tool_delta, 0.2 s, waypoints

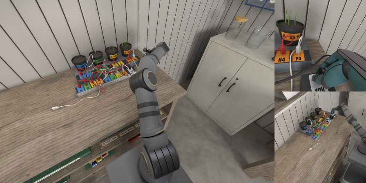R 53 506 744, -49 87 9, 16 -1 99, 0, tips 13 31 104, 13 49 106, 5 38 52. Base. Head -30 49. Camera 570, 0 75 66, 100 0 0

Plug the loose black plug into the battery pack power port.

R497500508501500500500t504529484i507469482m500500500 B500500500
